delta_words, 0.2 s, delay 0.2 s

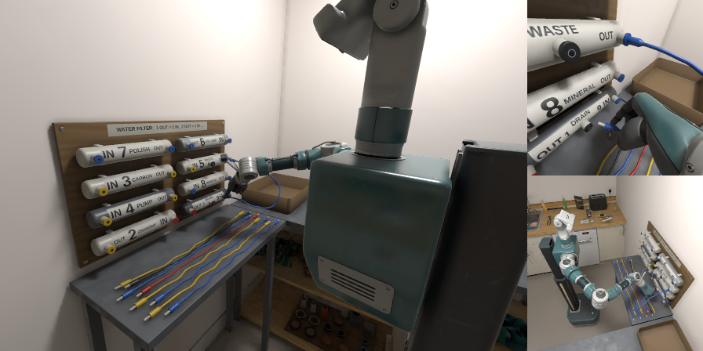R -146 372 990, -51 85 9, 13 -3 99, 1, tips 16 36 124, 16 59 125, 7 45 63, -10 43 56, -22 42 51. Base. Camera 505, 1 27 96, 100 -5 0

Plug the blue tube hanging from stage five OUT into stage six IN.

R right 7 up 54 away 11 tipaway 1 cw 6 tipright 1 close 1t502512496i502488496m500500500r500500500l500500500 B500500500
